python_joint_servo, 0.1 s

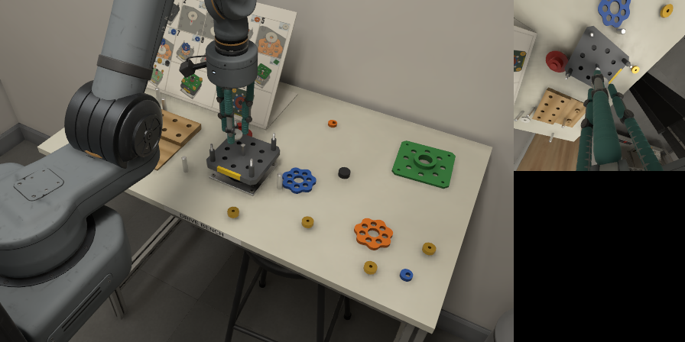R joints 11 -13 30 117 -9 39 4, 540 -15 129, -1 1 -100, -20 -98 0, 35. Torso joints 844. Base. Camera -147 -461 781, 63 36 -69, 49 -87 0
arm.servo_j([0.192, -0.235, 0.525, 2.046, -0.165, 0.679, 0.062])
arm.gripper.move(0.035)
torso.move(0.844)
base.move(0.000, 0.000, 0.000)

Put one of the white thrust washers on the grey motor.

arm.servo_j([0.209, -0.219, 0.604, 2.014, -0.158, 0.607, 0.059])
arm.gripper.move(0.030)
